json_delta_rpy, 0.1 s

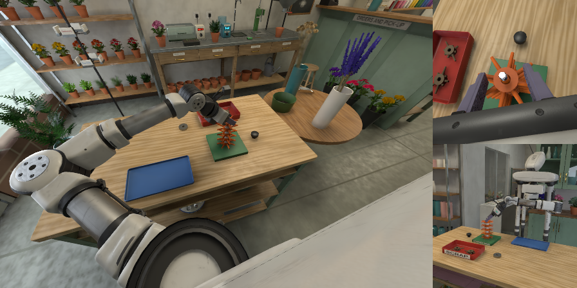R 682 -249 173, 22 -67 -71, -95 -32 0, 55. Base. Camera 243 -28 563, 62 -24 -75, -36 -93 0

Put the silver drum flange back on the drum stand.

{"arm": {"position": {"x": -0.1, "y": 0.0, "z": 1.9}}}
